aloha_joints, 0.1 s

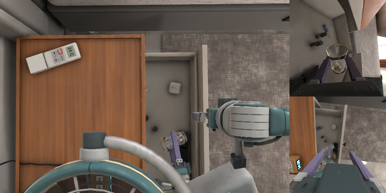R joints 92 8 -82 95 -87 98 -92, 294 11 689, 0 0 -100, 0 -100 0, 80. L joints 1 9 -98 59 -64 -87 31, 206 86 385, 91 13 -38, 40 -13 91, 44. Torso joints 253. Camera 322 180 1358, 3 0 -100, -1 -100 0
[0.010, 0.153, -1.702, 1.036, -1.109, -1.525, 0.545, 0.55, 1.605, 0.137, -1.431, 1.664, -1.523, 1.712, -1.608, 1.00, 0.253]

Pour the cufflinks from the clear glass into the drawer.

[-0.008, 0.121, -1.669, 0.959, -1.134, -1.486, 0.825, 0.49, 1.605, 0.139, -1.431, 1.666, -1.523, 1.711, -1.607, 1.00, 0.253]
